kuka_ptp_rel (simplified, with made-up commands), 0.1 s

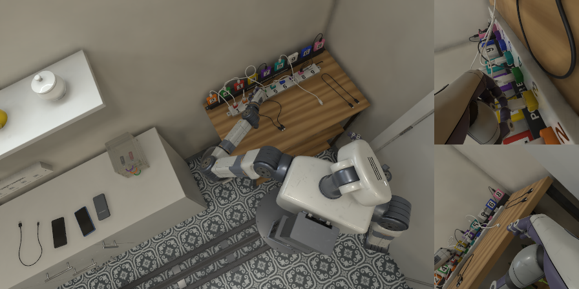R joints -14 16 -6 95 116 -49 -16, 414 -89 842, -3 100 3, 100 3 2, 96, tips 15 -12 123, 21 106 124, 4 106 125, -13 107 122, -28 104 102. L joints -22 45 7 116 -5 -31 -21, 498 466 889, 57 70 -43, -78 63 -2, 0, tips 17 -40 104, 19 -52 106, 7 -45 63, -10 -42 56, -22 -42 51. Torso joints 722. Base. Camera -201 157 2256, 23 25 -94, 42 -90 -13

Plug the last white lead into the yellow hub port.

R: PTP_REL {A1 -0.02, A2 0.01, A3 0.06, A4 -0.03, A5 0.08, A6 -0.08, A7 -0.04}
L: PTP_REL {A1 -0.01, A2 -0.04, A3 0.00, A4 0.12, A5 -0.06, A6 -0.10, A7 -0.02}
